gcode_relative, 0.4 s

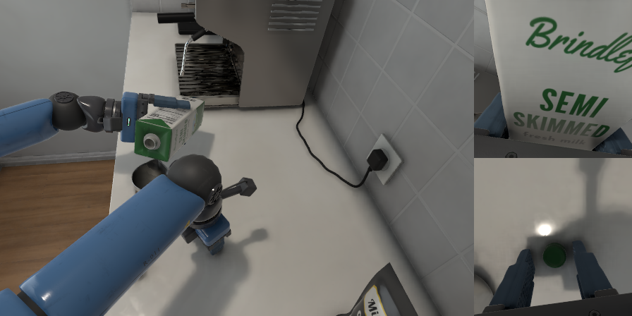R 669 -51 16, 17 4 -99, -1 -100 -5, 46. L 751 153 131, 83 -52 -17, -32 -21 -93, 71. Camera 486 -270 565, 50 46 -73, 75 -65 10

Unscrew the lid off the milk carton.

T1 G91 G1 X1.8 Y0.3 Z31.9 A1.5 B-8.6 C0.4 S46.0
T2 G91 G1 X0.0 Y0.0 Z0.0 A0.0 B0.0 C0.0 S66.9
